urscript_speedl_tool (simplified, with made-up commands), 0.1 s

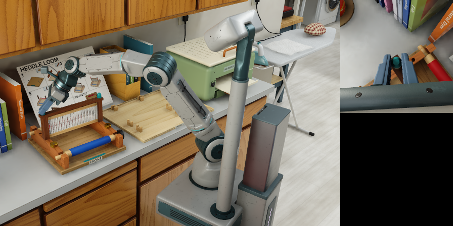R -457 811 1492, -61 79 -12, -19 0 98, 16. Base. Camera 1017, 2 47 88, 100 -5 0

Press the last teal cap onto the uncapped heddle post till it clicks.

speedl(in_tool([0.003, -0.003, 0.000, 0.01, 0.05, 0.00]), a=5)
rq_move(175)
set_base([0.000, 0.000, 0.00])
